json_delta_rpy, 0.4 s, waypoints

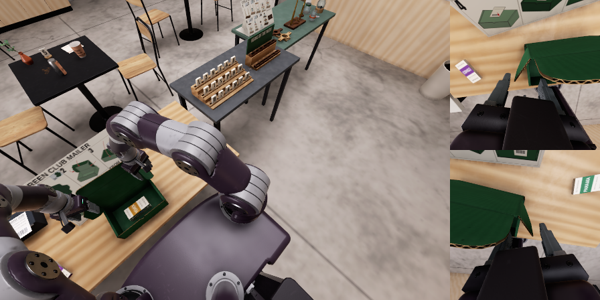R 493 -33 989, 0 0 -100, 36 -93 0, 60. L 493 229 992, 1 0 -100, -35 -94 0, 60. Base. Camera -7 -47 1751, 36 -37 -86, -71 -71 0

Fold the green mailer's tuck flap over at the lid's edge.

{"right": {"position": {"x": -30.3, "y": 8.0, "z": 32.0}, "rotation": {"roll": 0.1, "pitch": 0.0, "yaw": 17.9}, "grip": 0.38}, "left": {"position": {"x": 10.7, "y": 7.6, "z": 40.2}, "rotation": {"roll": 0.1, "pitch": 0.4, "yaw": -17.7}, "grip": 0.43}}
